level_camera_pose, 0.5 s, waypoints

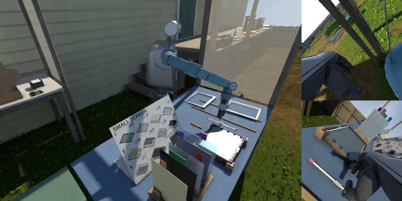R 464 647 846, 1 100 0, -66 0 -75, 11, tips 17 29 107, 17 66 108, 6 43 74. L 227 986 1723, 0 100 0, -94 0 35, 40, tips 15 -19 125, 21 -75 125, 4 -75 126. Base. Camera 1552, -2 50 87, 100 4 0
R616662462501600500434500425011t500500500i500500500m500500500 L557746681500600500406500535040t500500500i500500500m500500500 B500500500

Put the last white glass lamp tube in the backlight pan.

R618677462500600500433500426011 L557746681500600500406500535041t500500499m500500499
